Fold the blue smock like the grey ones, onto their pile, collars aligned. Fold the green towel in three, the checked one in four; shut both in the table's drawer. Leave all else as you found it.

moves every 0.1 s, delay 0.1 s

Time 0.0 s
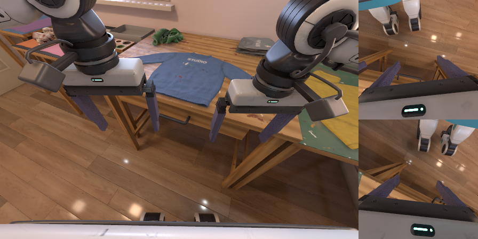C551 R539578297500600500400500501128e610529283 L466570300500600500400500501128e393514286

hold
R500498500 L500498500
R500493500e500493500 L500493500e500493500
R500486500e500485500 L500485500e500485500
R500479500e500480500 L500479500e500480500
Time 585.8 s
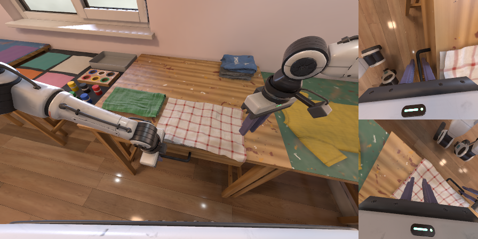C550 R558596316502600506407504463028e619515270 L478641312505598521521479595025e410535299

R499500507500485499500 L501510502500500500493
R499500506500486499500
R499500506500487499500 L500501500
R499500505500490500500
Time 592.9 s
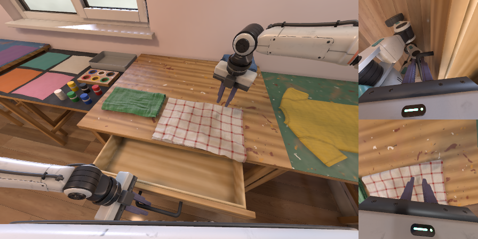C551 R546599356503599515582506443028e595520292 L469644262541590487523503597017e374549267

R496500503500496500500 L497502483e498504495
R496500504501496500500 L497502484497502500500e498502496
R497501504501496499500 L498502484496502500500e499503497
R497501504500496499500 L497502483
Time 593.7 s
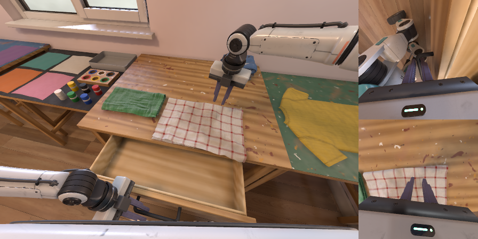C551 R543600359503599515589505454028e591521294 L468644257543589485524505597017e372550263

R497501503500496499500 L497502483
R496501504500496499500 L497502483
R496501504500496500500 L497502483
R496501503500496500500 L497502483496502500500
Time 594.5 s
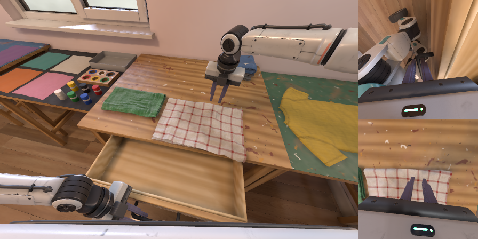C551 R540601363503599516593502465028e586523296 L467644253545588483525506597017e370550260

R496501503500496500500 L498501484
R497500503500496499500 L497501484
R496500503500497499500 L498501483496502500500
R496501504500497499500 L497501483
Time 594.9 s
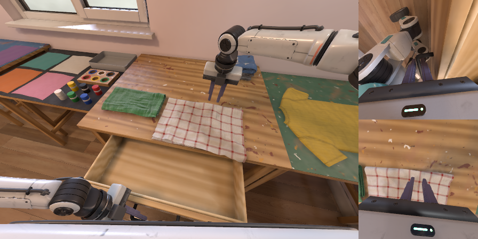C551 R539602365503599515595501470028e584524297 L467644251545587482525507597017e370550258

R496501504500496500500 L498501484497502500500
R496501503500496500500 L498501484497502500500
R496500503500496499500 L498501484
R497500502 L498501485
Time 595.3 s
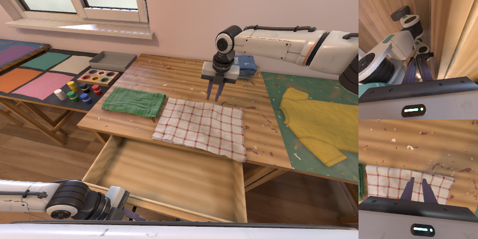C551 R537603367503599515597501475028e581525298 L466644249546587481525507596017e369550257

R499500501501499500500 L498501486497502500500
hold
hold
L499501489497502501500
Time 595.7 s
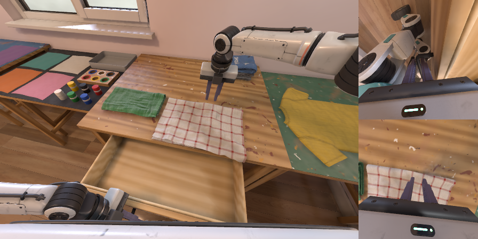C551 R536603367503599516598500478028e580525299 L466644248547586481526508596017e368550256

hold
hold
R501498499
hold
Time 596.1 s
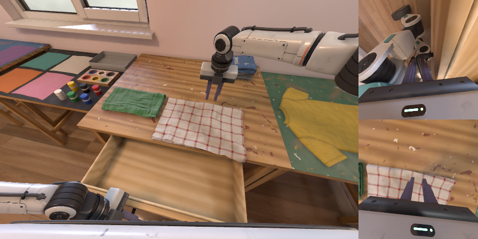C551 R536603367503599516598500478028e581525299 L466644248547586480526508596017e369550257

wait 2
L499501491
L499501493497502500506
L500500496e500503499
L498497499498502499508
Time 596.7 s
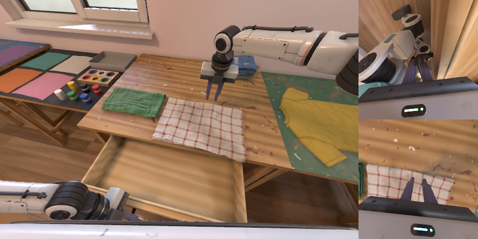C551 R536603367503599516598500478028e581525299 L466644248547586479526509596016e369550257

L492488503498501495500
L486477509498500492500
L480471511498500492500
L476468512499500492500
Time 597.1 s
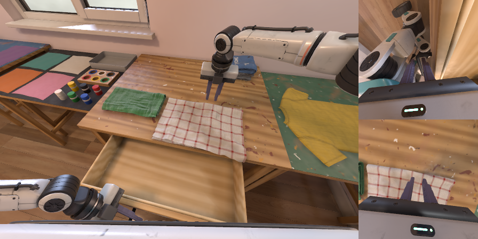C550 R536603368503599516598500478028e581525299 L463639250552582477527510596024e365545250

L477468513499499492500
L481470515499497494503
L494477520498493501500
L507483526497488508500
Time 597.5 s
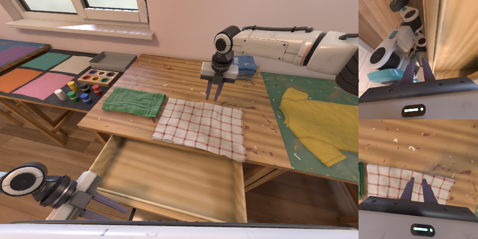C550 R536603368503599516598500478028e581525299 L453626255561576477526508596024e361537230

L515486529497486511500
L516487530498485512500
L517488529498485512500
R499501501500500500503 L519489529497485512500
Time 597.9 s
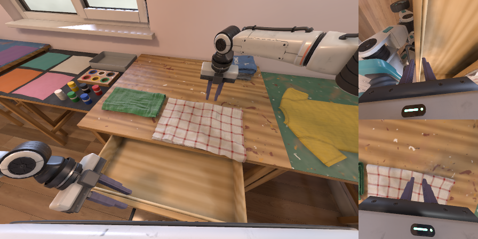C550 R536603368503599516598500478028e581525299 L459618269552585487502514599027e363538245

R498502501 L523491526497484511503
R498504501499500500500 L528492524497483509500
R498504502 L530493523496483508500
R497504502 L531494523496483508505
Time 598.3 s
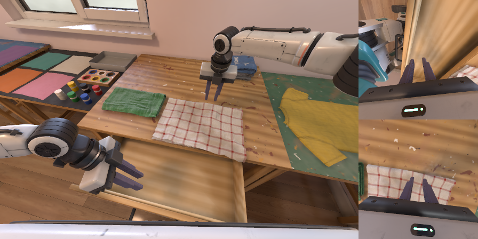C551 R536604368503599515598500478031e580526299 L468615279541591493480517596027e370537263

R496504502 L531494523496483509500
R497504501499501500503 L531494522497483509500
R497504502 L532494522497483509500
R497504502e496502500 L531494522497483508503e548488534
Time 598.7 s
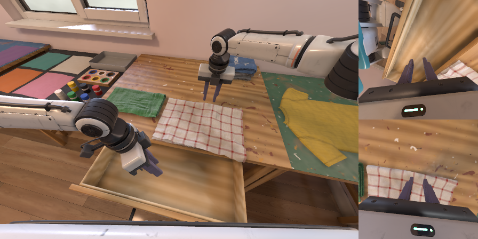C551 R534605369504599514597500477034e577527300 L481612289530595496454518587032e388535285

R497504502e495500501 L531494522497483508500
R498503502500500500503 L531494522497483508500
R497504502 L530496521497483508500
R497507501499500501500 L528500520498482507500
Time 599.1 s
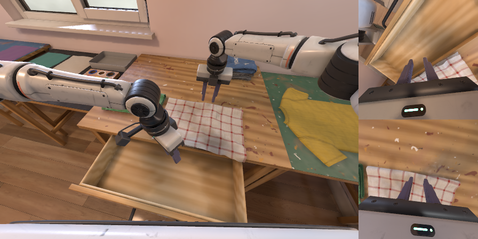C550 R533607370504599514597500477037e575528301 L495609299518598498431514571035e409530298

R497507502 L526505519499482506500
R497507502499501500500 L524508518500482505503
R497507502 L522509517501483505500
R497508502500500500503 L520508517501484505504
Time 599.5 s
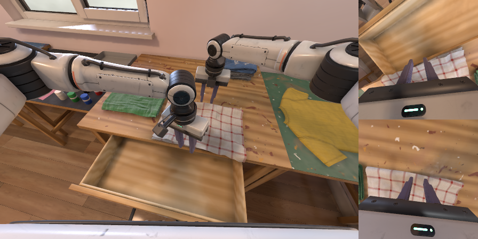C551 R532610370503599512597500476037e572530301 L507611307508600498413508549035e428530303

R498507502500500500500 L518507514501486504500
R499505502 L515506512501489503500
R499503502 L511504509500492502500
R499503501 L508503506500494501500
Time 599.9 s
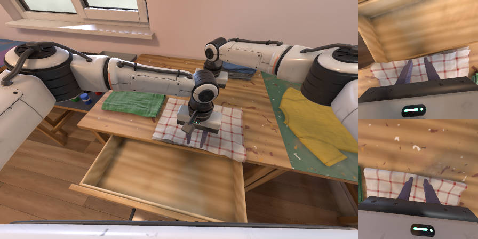C551 R531613371503599512597500476038e570532302 L515614314501600500405501530039e441532304

hold
L501500501501499500500e503497500
Le502496500
hold
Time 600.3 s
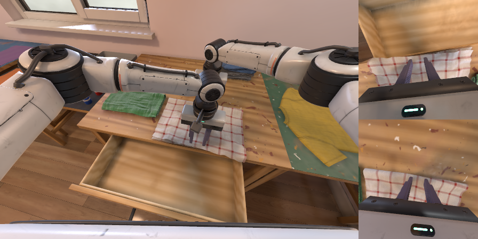C551 R531614371503599512597500476040e570533302 L517615315500600500403500524039e444532304

hold
hold
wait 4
R500501501
hold
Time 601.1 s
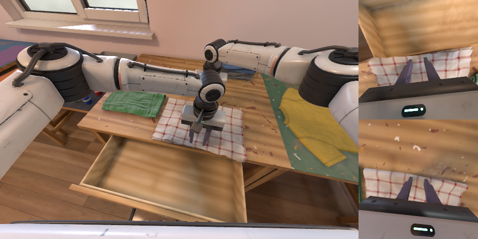C551 R531614371503599512597500476040e570533302 L517615315500600500403500524039e444532304

hold
hold
R500502500 L500502500
R500505500499500501500 L500505500
R500508500 L500507500
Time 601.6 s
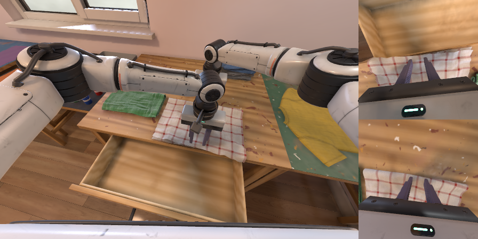C550 R531614372503599512597500476040e569533302 L517615315500600500403500524039e444532304

R500508500 L500508500
R500507500499500500500 L500507500
R500506500 L500505500
R500504500 L500503501
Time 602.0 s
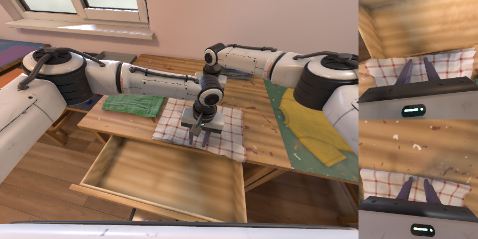C550 R531618372502599510597500476040e568536302 L517618315500600500403500524039e444534304

R500501500
L500500500
hold
hold
R500503501 L500502500
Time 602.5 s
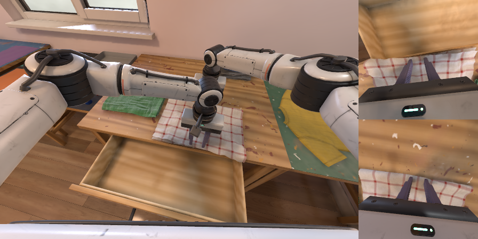C550 R531619372502599510597500476040e568536302 L517619315500600500403500524039e445534304

R501505501 L500504500
R500506501 L500506500
R500507500 L500506499
hold
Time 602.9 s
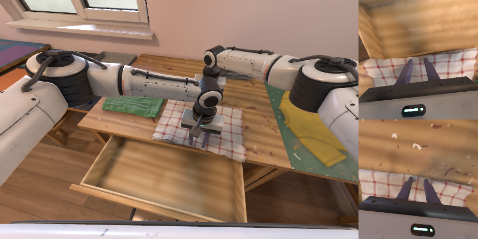C550 R531619372502599510597500476040e567537302 L517620316500600501403500524039e445535304

R500506500 L500504499
R500505500
hold
L500503500
R500504500500500500495 L500503500499500500495
hold
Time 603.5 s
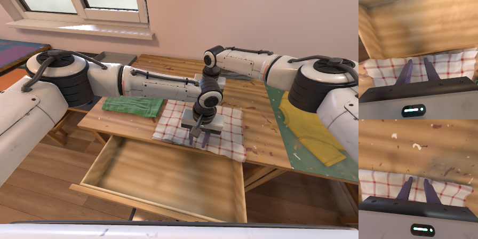C550 R531619372502599510597500476040e567537302 L517620316500600501403500524039e445535304

hold
hold
hold
hold
R501505500500500501495 L500503500500500500495
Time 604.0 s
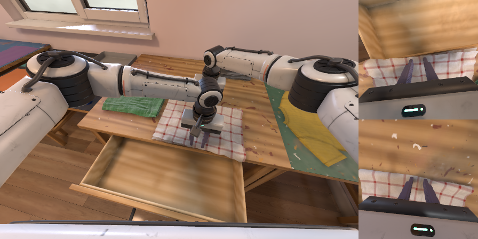C550 R531619372502599510597500476035e567537302 L517620316500600500403500524034e445535304

hold
R500504500499500500494 L500503500500500500495
R500505500
R500505500500500500495 L499503500500500500494
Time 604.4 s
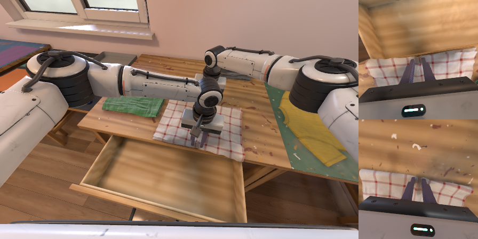C550 R531619372502599510597501476025e567537302 L517620316500600500403500524025e445535304

hold
R500505500500500500495 L500504500500500500495
hold
R500505499500500500495 L500503500500500500495
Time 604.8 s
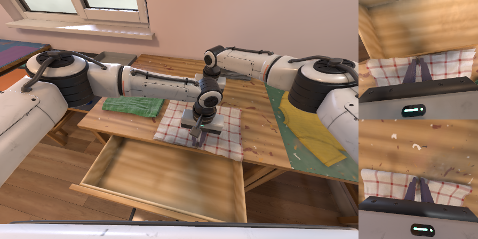C550 R531619372502599510597501476015e567537302 L517620316500600501403500524015e445535304

hold
R500505499499500500497 L499503500499500500497
hold
R500505500500500500495 L500503500500500500495
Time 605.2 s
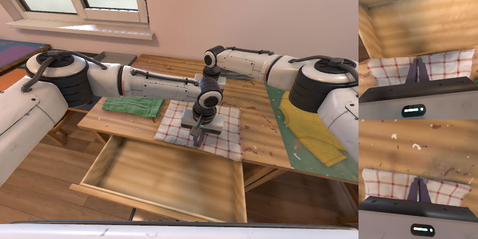C550 R531619372502599510597501476006e567537302 L517620316500600500403500524005e444535304

hold
hold
L500504500
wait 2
R500503500 L500501500
R500500500 L500498500
